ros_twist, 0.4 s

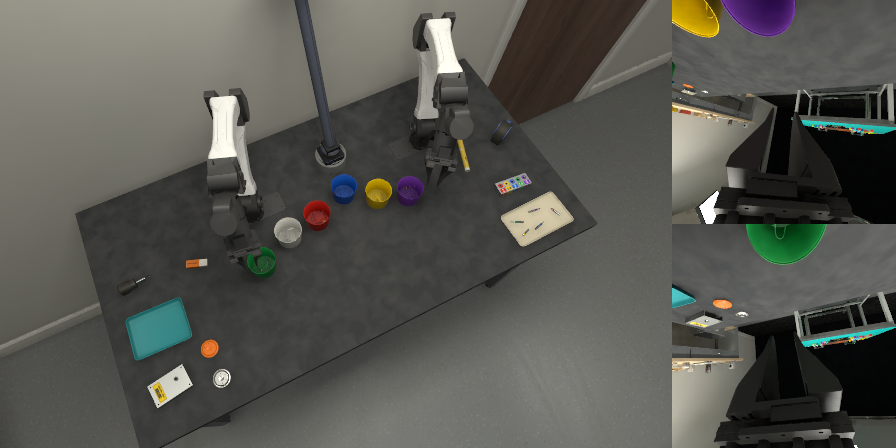R 278 -362 966, 68 -10 -72, 12 99 -2, 26. L 281 181 969, 56 -46 -70, 62 78 -1, 26. Camera 704 -323 2033, -37 18 -91, 44 90 0

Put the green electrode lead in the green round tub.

finished: true
